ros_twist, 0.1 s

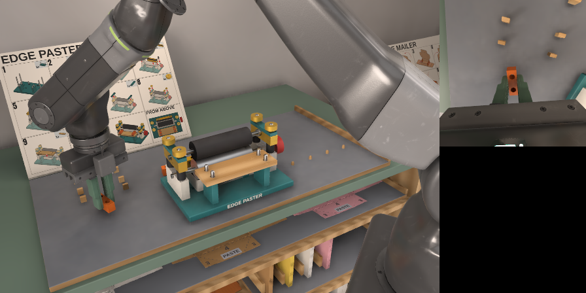R 646 46 862, 0 0 -100, -25 -97 0, 15. Base. Camera 122 483 1319, 44 -76 -48, -87 -49 -4

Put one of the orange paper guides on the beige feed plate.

twist: {linear: {x: -0.036, y: -0.021, z: 0.210}, angular: {x: 0.00, y: 0.00, z: 0.00}}
gripper: {position: 0.000}
cmd_vel: {linear: {x: 0.000, y: 0.000}, angular: {z: 0.00}}
